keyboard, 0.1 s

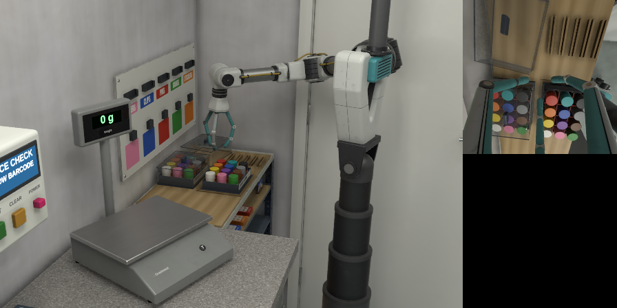R -56 764 2170, -5 100 0, 74 4 -67, 56, tips 0 -34 199, 30 18 200, -30 17 200. Base. Camera 878, 0 35 94, 100 0 0

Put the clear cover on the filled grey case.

> a7 r2 w23 q2
